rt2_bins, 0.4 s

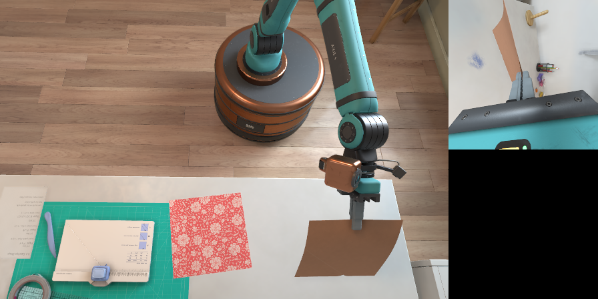R 352 877 995, 34 76 -55, 23 50 84, 2. Camera 708 851 1730, -19 -35 -92, -90 43 2

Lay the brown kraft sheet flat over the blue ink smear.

0 118 137 125 128 128 128 255
